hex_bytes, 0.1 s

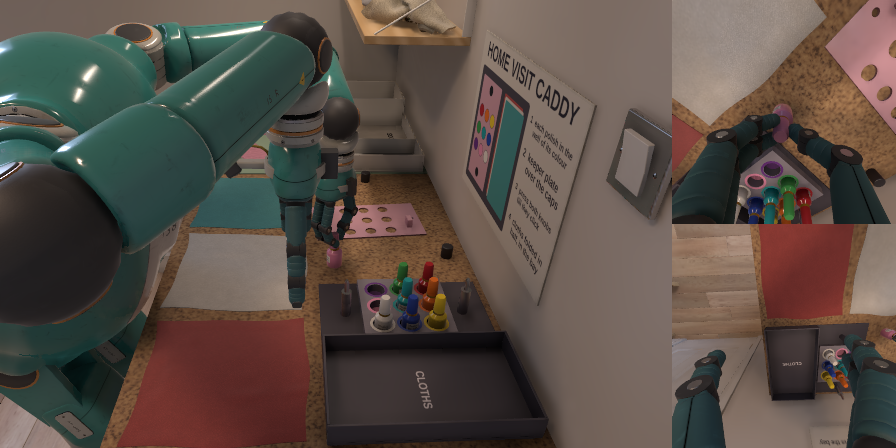R -37 360 522, 0 100 0, -7 0 100, 126, tips 0 -75 146, 12 74 147, -12 74 147. L 15 550 863, 1 100 0, 66 -1 75, 7, tips 0 12 145, 12 -12 146, -12 -13 146. Base. Camera 1411, 1 52 85, 100 -3 0

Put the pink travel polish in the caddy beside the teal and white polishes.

8008008008008008000008008008008008008008008008007FF7FF746800800800FFF800800800800800800800800800800800800
